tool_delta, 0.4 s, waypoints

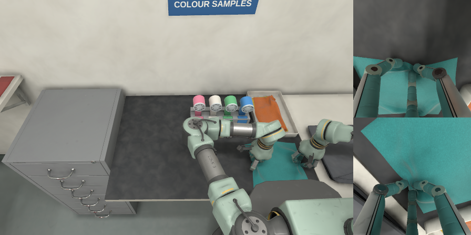R 540 876 447, -2 100 0, -50 -1 87, 14, tips 0 -18 147, 10 6 147, -12 7 147. L 341 876 448, 2 100 0, -50 1 87, 20, tips 0 12 147, 28 -15 146, -8 -5 147. Base. Camera 892, -1 78 63, 100 2 0

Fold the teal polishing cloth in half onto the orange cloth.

R501501503499500500486t500509499i493496499m509495499 L499499502501500500482t500493498i494501499m507504498 B500500500
